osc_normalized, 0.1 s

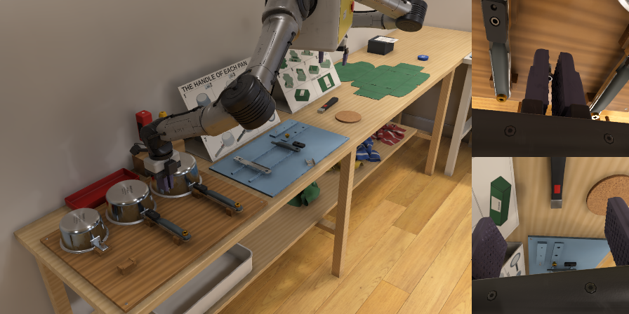R 29 -464 182, 1 14 -99, -100 6 0, 94. L 322 539 110, 0 0 -100, -34 -94 0, 8. Base. Camera -321 1497 865, 34 -79 -51, -93 -37 -4

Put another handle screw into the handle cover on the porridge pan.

[0.000, 0.000, 0.000, 0.000, 0.000, 0.000, -1.00, 0.058, 0.092, -0.024, 0.000, 0.000, 0.000, 0.99, 0.000, 0.000, 0.000]
